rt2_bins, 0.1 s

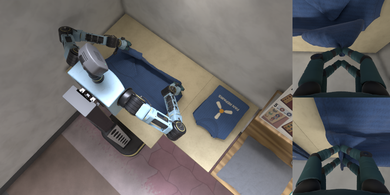R 440 -267 81, 58 0 -81, 0 100 0, 0, tips 18 -9 128, 19 5 127, -19 9 128, -19 -8 128. L 447 227 177, 54 0 -84, 0 100 0, 0, tips 19 9 129, 19 -6 128, -19 -5 128, -19 5 129. Base. Camera -104 -611 1700, 19 28 -94, 64 -76 -9

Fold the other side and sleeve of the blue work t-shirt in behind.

0 128 128 128 128 122 128 255 128 128 128 128 128 128 128 128 128 128 128 128 123 128 127 128 126 128 255 128 128 128 128 128 128 128 128 128 128 128 128 128 128 128
